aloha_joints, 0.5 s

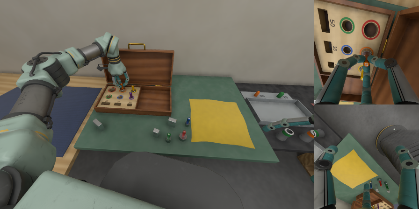R joints 115 72 -94 130 -114 124 77, 336 -333 1058, 0 1 -100, -50 87 0, 142, tips 0 -82 147, 71 41 147, -71 41 147. L joints 87 43 -87 63 -128 109 36, 604 374 925, 0 1 -100, 64 77 0, 8, tips 0 11 146, 10 -6 146, -12 -6 146. Torso joints 355. Base. Head 15 48. Camera 102 20 1388, 64 17 -75, 25 -97 0
[1.516, 0.743, -1.515, 1.099, -2.237, 1.911, 0.620, 0.06, 0.000, 0.011, 0.146, 0.010, -0.006, 0.146, -0.012, -0.006, 0.146, 2.005, 1.256, -1.635, 2.275, -1.995, 2.165, 1.339, 1.00, 0.000, -0.082, 0.147, 0.071, 0.041, 0.147, -0.071, 0.041, 0.147, 0.355, 0.000, 0.000, 0.000, 0.255, 0.839]

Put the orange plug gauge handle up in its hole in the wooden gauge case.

[1.489, 0.740, -1.508, 1.092, -2.236, 1.883, 0.631, 0.11, -0.001, -0.010, 0.133, -0.016, 0.010, 0.125, 0.016, 0.009, 0.125, 2.005, 1.256, -1.635, 2.275, -1.996, 2.164, 1.339, 1.00, 0.000, -0.082, 0.147, 0.071, 0.041, 0.147, -0.071, 0.041, 0.147, 0.355, 0.000, 0.000, -0.001, 0.252, 0.839]
